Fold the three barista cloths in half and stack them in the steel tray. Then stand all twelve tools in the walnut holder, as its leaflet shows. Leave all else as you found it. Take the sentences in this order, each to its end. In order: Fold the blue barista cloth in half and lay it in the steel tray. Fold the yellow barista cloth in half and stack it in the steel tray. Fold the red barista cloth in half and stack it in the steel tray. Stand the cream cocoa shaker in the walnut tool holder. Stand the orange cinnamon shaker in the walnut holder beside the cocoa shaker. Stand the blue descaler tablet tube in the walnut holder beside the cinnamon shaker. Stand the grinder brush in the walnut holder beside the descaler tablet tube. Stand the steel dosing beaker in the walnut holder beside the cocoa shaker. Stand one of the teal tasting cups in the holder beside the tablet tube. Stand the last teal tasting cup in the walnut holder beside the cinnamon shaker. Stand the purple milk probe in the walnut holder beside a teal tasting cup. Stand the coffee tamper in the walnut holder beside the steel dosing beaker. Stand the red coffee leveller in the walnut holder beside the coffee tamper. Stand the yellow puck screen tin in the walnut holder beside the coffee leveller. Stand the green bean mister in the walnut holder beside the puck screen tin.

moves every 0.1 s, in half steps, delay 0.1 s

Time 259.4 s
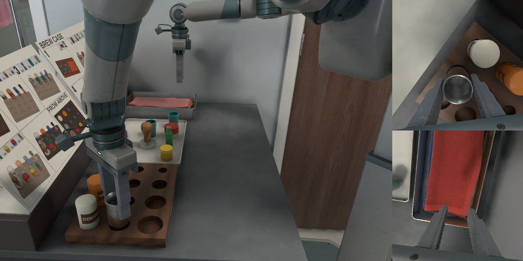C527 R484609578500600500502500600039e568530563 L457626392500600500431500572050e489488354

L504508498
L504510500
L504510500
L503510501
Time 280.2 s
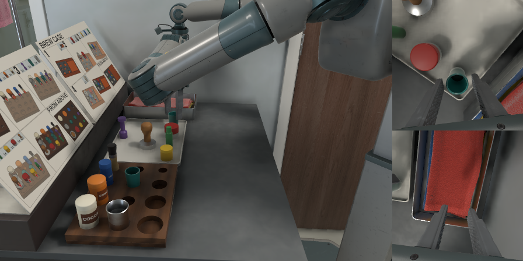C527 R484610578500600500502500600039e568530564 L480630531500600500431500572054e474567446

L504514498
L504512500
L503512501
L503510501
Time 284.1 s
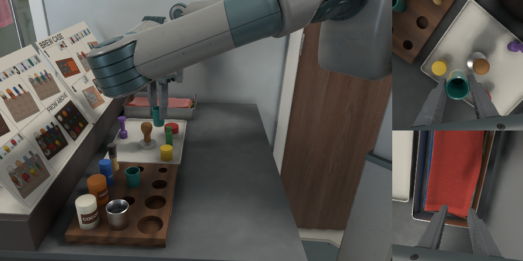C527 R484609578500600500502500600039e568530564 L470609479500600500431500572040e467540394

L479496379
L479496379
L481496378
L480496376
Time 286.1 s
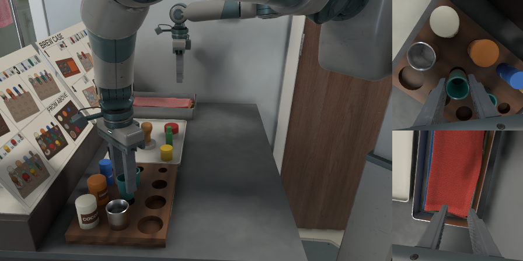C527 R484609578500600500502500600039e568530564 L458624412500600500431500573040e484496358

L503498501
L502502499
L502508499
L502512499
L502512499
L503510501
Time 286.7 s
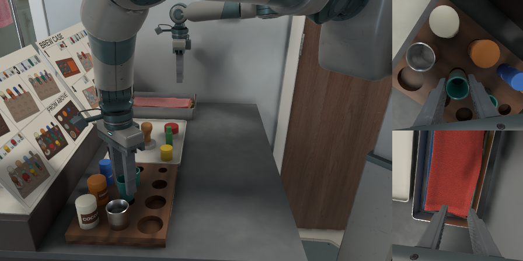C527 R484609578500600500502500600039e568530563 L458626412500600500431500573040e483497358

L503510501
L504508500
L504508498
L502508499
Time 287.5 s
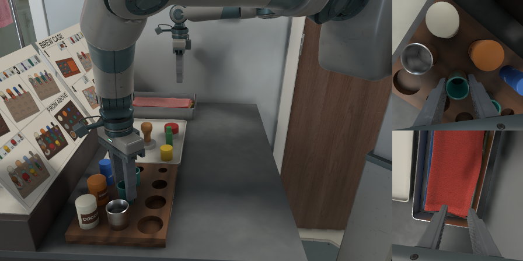C527 R484609578500600500502500600039e568530563 L458630412500600500431500573040e482500359

L504508498
L504508498
L504508498
L503510501
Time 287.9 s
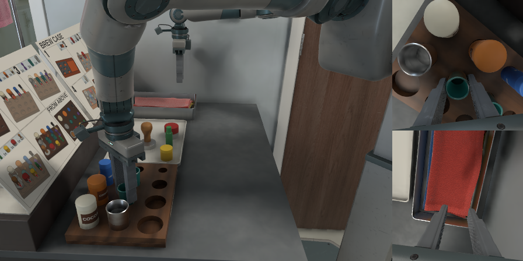C527 R484609578500600500502500600039e568530563 L458632412501600500431500572040e482501360

L503498501
hold
hold
hold
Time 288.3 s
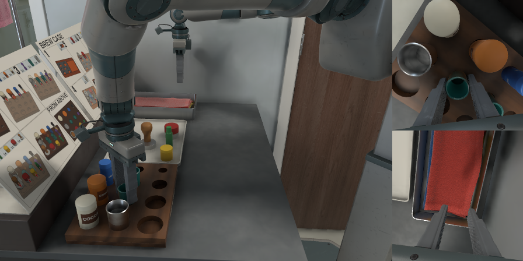C527 R484610578500600500502500600039e568530563 L458632412501600500431501572040e482502360

hold
hold
L502498499500500500513
hold
hold
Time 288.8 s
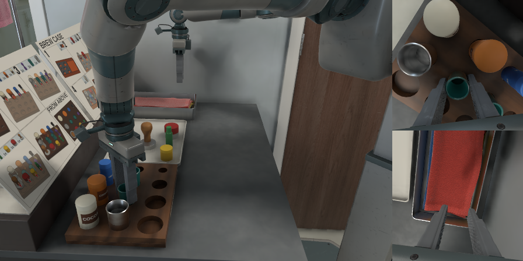C527 R484609578500600500502500600039e568530563 L458632412501600500431501572053e482502360

hold
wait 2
L503480501
L503462501501500502500
L503436501
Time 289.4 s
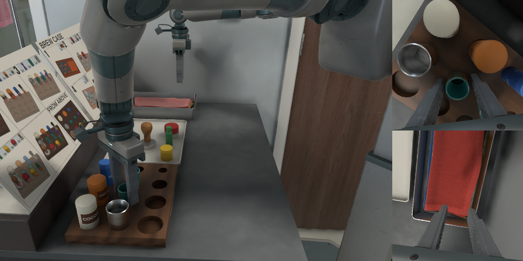C527 R484610578500600500502500600039e568530563 L458631412501600500431501573053e482500359

L504416503
L503402514
L501402531500500500497
L497430565
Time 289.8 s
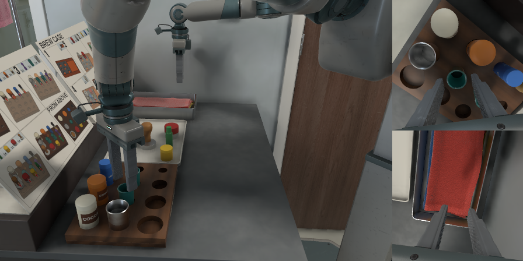C527 R484609578500600500502500600039e568530563 L458617414500600500431500572053e486491357

L495460594
L492488614500500500500
L490498622500500500497
L491500624
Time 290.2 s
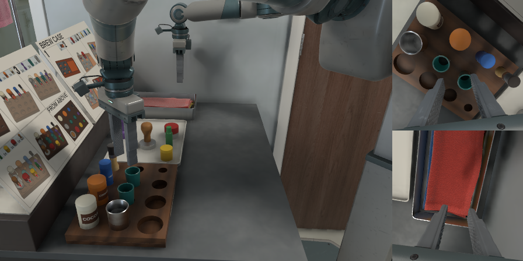C527 R484610578500600500502500600039e568530563 L456610429500600500431500573047e481502361

L491498624
L492498623
L491500624501500502497
L488500623
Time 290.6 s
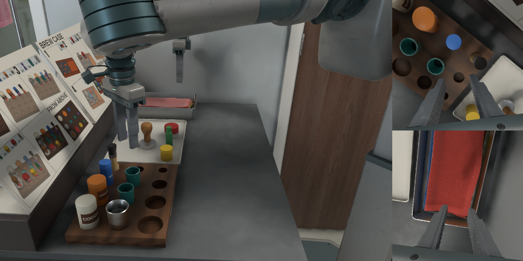C527 R484609578500600500502500600039e568530564 L454611449500600500431500573044e474522372

L485500622e464600604
L477500620
L469500618
L464500616
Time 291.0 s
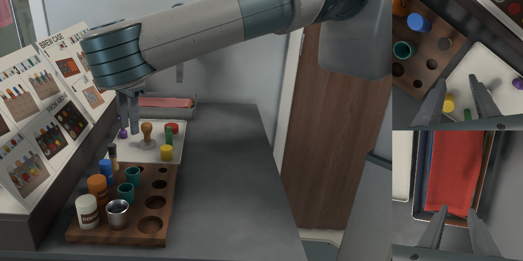C527 R484610578500600500502500600039e568530564 L451611470500600500431500573044e468538389

L461500615
L461500615
L461498615
L462498610
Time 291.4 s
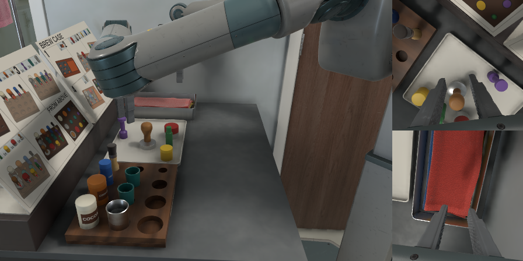C527 R484610578500600500502500600039e569530564 L444612489500600500431500573044e465546409

L466500603
L471512584
L478522564
L486530537
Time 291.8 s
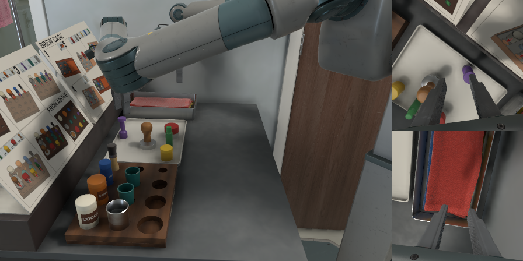C527 R484610578500600500502500600039e569530564 L438613506501600500431500573044e464550426

L494530517
L499522503
hold
hold
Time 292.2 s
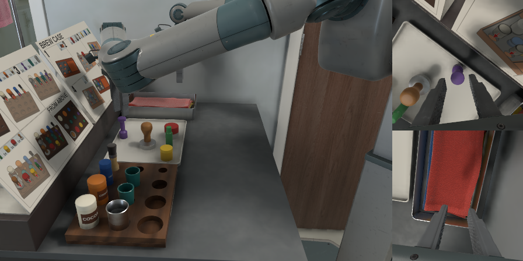C527 R484609578500600500502500600039e569530564 L436618509500600500431500573044e465552428

hold
hold
L503500501
L503504501
L503508501
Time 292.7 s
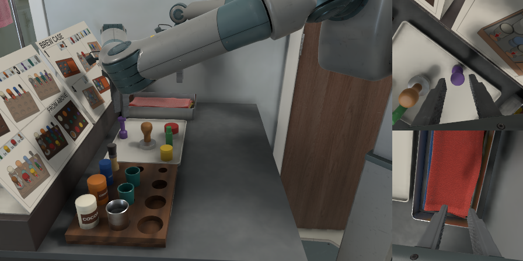C527 R484609578500600500502500600039e569530564 L436618509500600500431499573044e465552428

L503510501
L504512498
L504512498
L504512498
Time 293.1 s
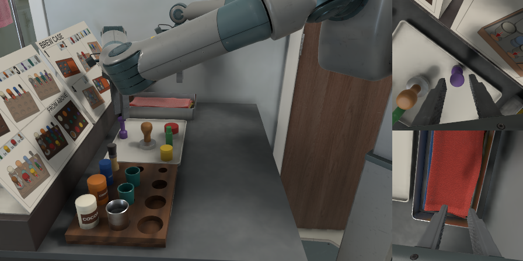C527 R484610578500600500502500600039e569530564 L436620509500600500431500573044e465553428

L503512501
L503512501
L503512501
L502512499
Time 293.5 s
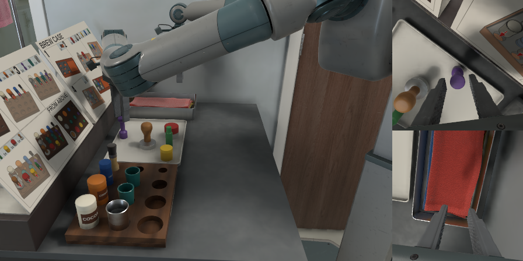C527 R484610578500600500502500600039e569530564 L436623509500600500431500573044e466554429

L502512499
L502512499
L502512499
L502512499
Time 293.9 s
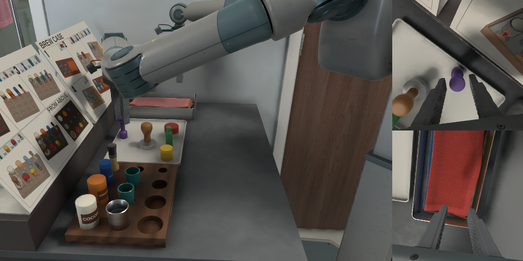C527 R484610578500600500502500600039e569530564 L436625509500600500431500573044e466555429

L504512498
L504512498
L504512498
L503512501
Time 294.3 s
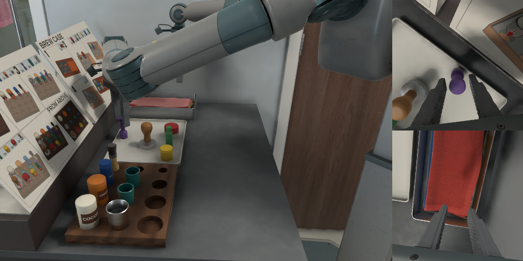C527 R484610578500600500502500600039e569530564 L436628509500600500431500573044e467556429

L503512501
L503512501
L503510501
L504510500
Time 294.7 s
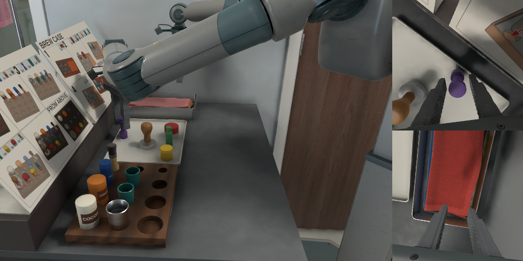C527 R484610578500600500502500600039e569530564 L436631509500600500431500573044e467557429

hold
L504504498
L502500499
hold
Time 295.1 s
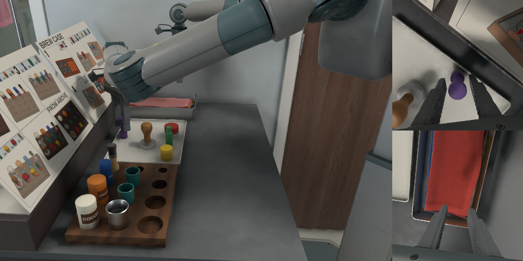C527 R484610578500600500502500600039e569530564 L436632509500600500431499573044e467557429

hold
L503496501497500499495
hold
L503496501500500500495
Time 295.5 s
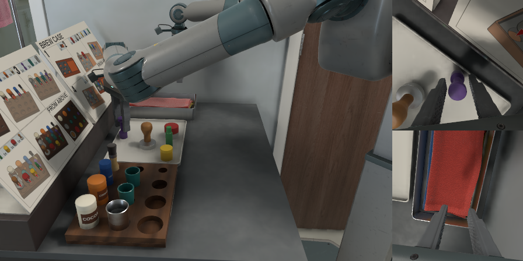C527 R484609578500600500502500600039e569530564 L436632509500600499431500573039e467557430

hold
L504496498501500502495
L504496498500500500500
L504498498500500500495
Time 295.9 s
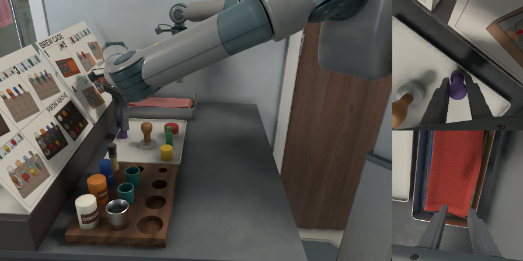C527 R484610578500600500502500600039e569530564 L436632509500600500431500573029e467557430

hold
L503498501500500500495
hold
hold
hold
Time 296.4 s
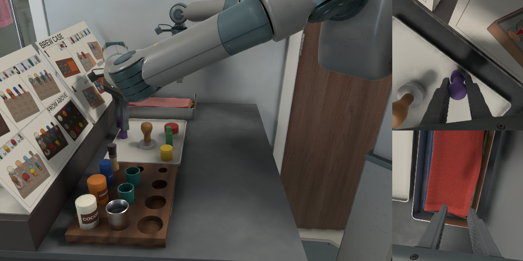C527 R484609578500600500502500600039e569530564 L436632509500600500431500573028e467557430

hold
L502482499
L502466499
L502440499
L504424495
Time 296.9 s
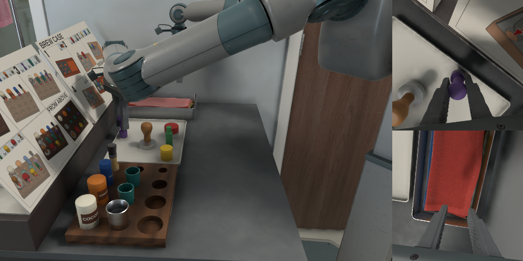C527 R484610578500600500502500600039e569530564 L436629509500600500431500573028e467556429

L512418477
L521428452
L532450425
L537474406e498474405
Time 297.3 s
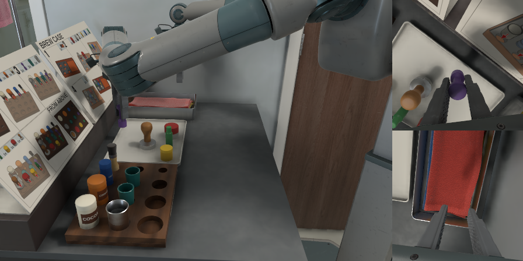C527 R484610578500600500502500600039e569530564 L438617505499600500431499573028e465551421

L540490395
L544496393
L546498393
L544498393
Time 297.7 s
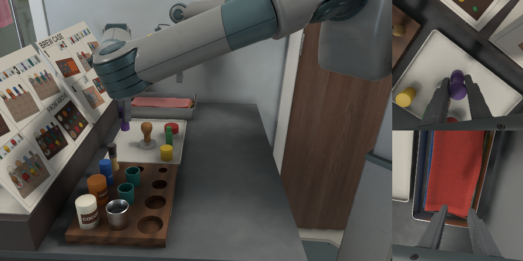C527 R484609578500600500502500600039e569530564 L444615488499600500431499573028e466546403

L544496393
L544496393
L544496393
L544498393
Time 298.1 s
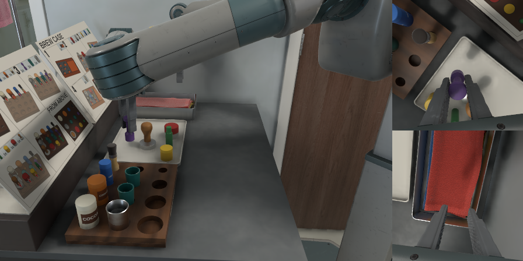C527 R484609578500600500502500600039e568530564 L451615470499600500431499573028e469537385

L542498399
L538502408
L531514428
L524528448
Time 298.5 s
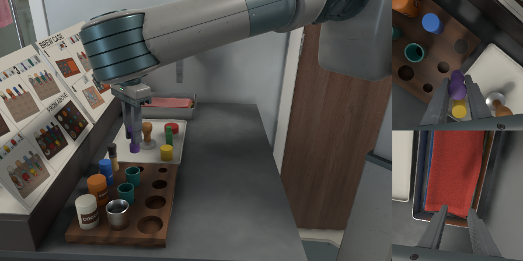C527 R484609578500600500502500600039e568530564 L458616452499600500431500573028e474524372

L513534470
L507532484
L503520496
L504510498
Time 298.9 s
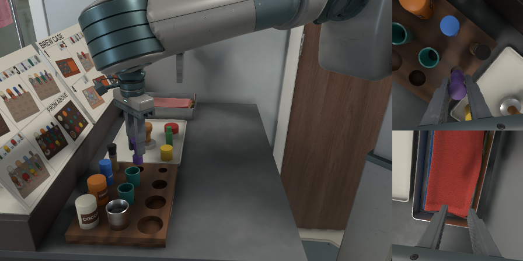C527 R484610578500600500502500600039e568530563 L459621449500600500431500573028e474524370

hold
hold
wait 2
L503502501
L502506499
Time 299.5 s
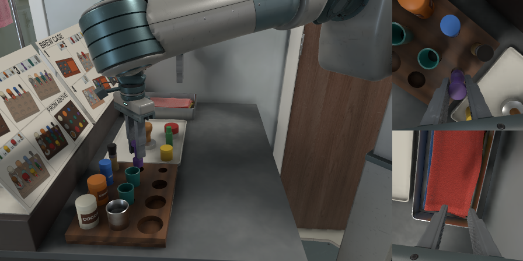C527 R484610578500600500502500600039e568530564 L459622449500600500431500573028e474524371

L502510499
L502510499
L503510501
L504510500
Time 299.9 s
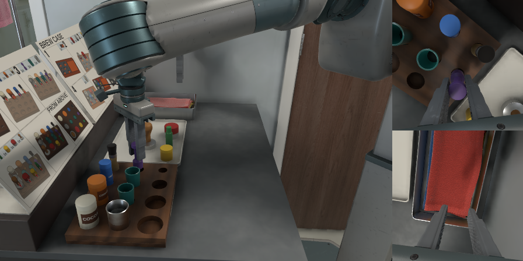C527 R484609578500600500502500600039e568530564 L459624448500600500431500573028e474525371

L504510500
L504510500
L503508501
L502508499
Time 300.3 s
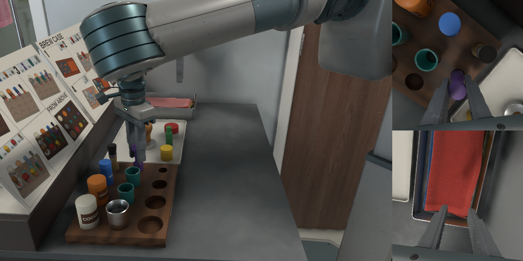C527 R484609578500600500502500600039e568530564 L460626449500600500431500573028e474526371

L502508499
L502510499
L502510499
L502510499
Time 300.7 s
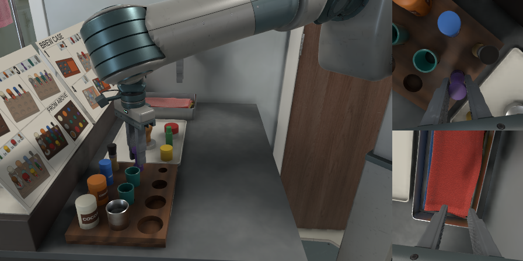C527 R484609578500600500502500600039e568530564 L459628449500600500431500573028e474527372

L503508501
L503508501
L503508501
L503498501
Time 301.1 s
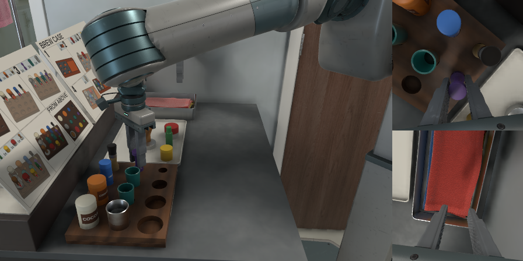C527 R484609578500600500502500600039e568530564 L459629448500600500431500573028e474528372

hold
hold
hold
hold
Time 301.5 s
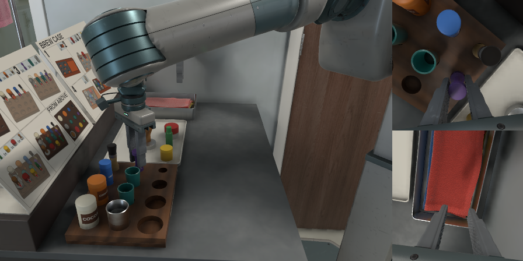C527 R484610578500600500502500600039e568530563 L459629448500600500431500573028e474528372

hold
L504498500500500500516
hold
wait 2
L502498499
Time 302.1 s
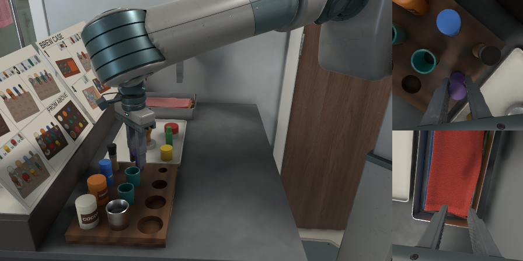C527 R484609578500600500502500600039e568530564 L460629449500600500431500573044e474528372

hold
hold
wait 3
L503482501
L503464501
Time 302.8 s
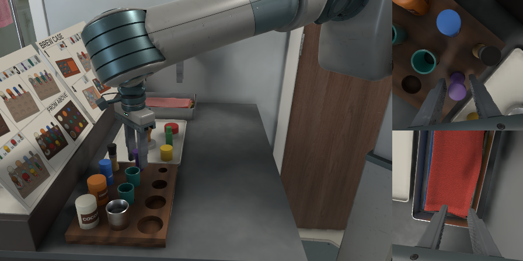C527 R484609578500600500502500600039e568530564 L459629448500600500431500573044e474528372

L503438501
L503422505500500500503
L503424530
L504436562
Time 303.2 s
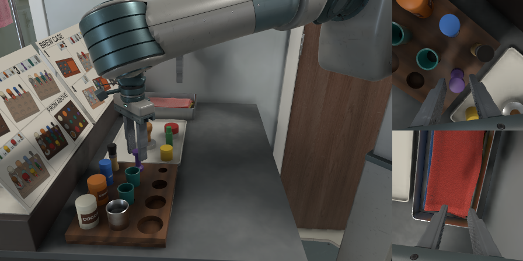C527 R484609578500600500502500600039e568530564 L459620449500600500431500573047e474523371

L505462591
L505484609500500500503
L505498616
L504502619
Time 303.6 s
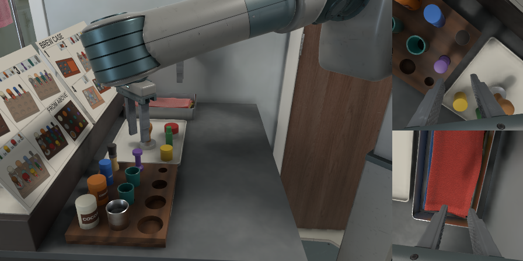C527 R484610578500600500502500600039e568530563 L460614464500600500431500573050e470536382

L506500613
L504500607501500502504
L506500593
L504502578
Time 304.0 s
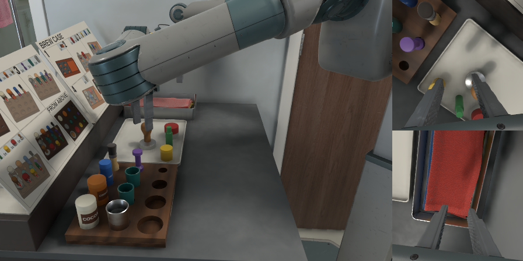C527 R484610578500600500502500600039e568530564 L460615483500600500431500572054e467547400

L503502560
L504500544
L503500526
L502498512
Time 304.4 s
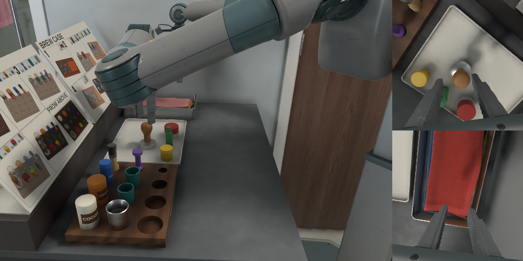C527 R484610578500600500502500600039e568530564 L460615493500600500431500573054e467551408

hold
hold
hold
L503500501
L503506501
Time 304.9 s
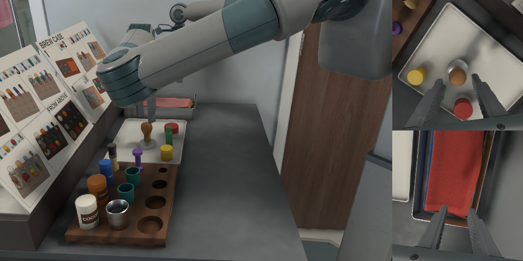C527 R484609578500600500502500600039e568530564 L460615494500600500431500573054e467552409

L504510498
L504512498
L504512498
L503512501
